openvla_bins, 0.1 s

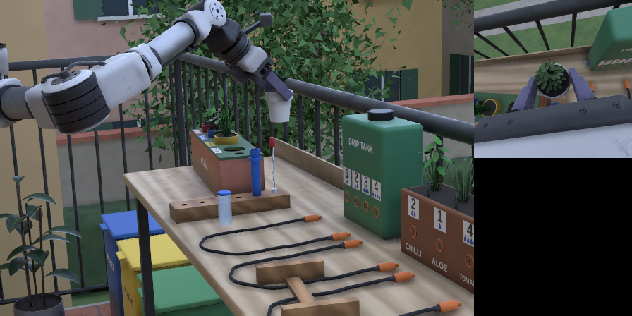R 86 -136 1635, 66 61 44, 42 18 -89, 56. Base. Camera 467, -5 -98 -21

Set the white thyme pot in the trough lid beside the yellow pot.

117 130 143 128 128 128 121 128 128 128
